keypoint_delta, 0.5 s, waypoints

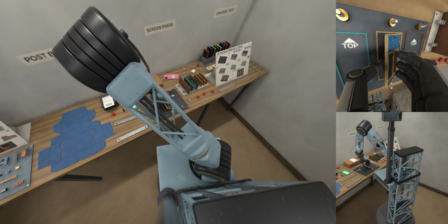R -27 745 566, 37 91 21, 79 -42 44, 25, tips 0 -27 175, 30 21 178, 0 21 178, -30 21 178. Base. Camera 805, 0 85 53, 100 0 0

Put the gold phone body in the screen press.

R497508498491506496510496506t500494500i500505500m500505500r500506500 B500500500
